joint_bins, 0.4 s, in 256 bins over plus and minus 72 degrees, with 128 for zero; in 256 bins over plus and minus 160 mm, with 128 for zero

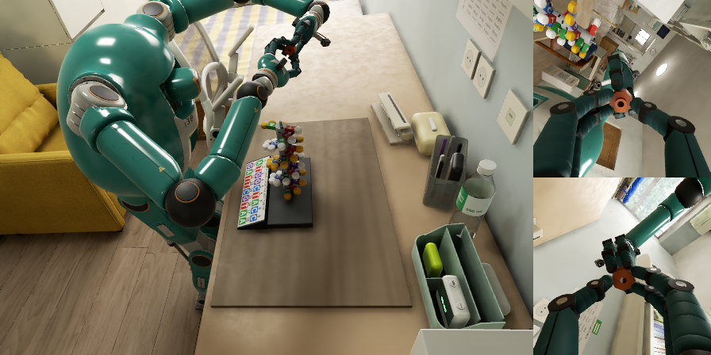R joints 64 56 -50 123 48 -13 -13, 450 52 1143, 35 93 -1, -63 25 73, 22, tips 0 -20 145, 12 19 147, -12 18 146. L joints 87 63 -80 81 8 75 -71, 457 76 1146, -35 -94 0, 47 -17 87, 20, tips 0 19 145, 12 -19 146, -12 -17 146. Torso joints 478. Base. Camera 498 -885 1588, -13 71 -69, 99 6 -13

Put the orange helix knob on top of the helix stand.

128 129 128 129 129 127 129 14 128 128 128 128 128 128 128 128 128 128 128 128 127 128 129 128 57 128 144 133 128 114 132 128 115 131 128 128 128 128
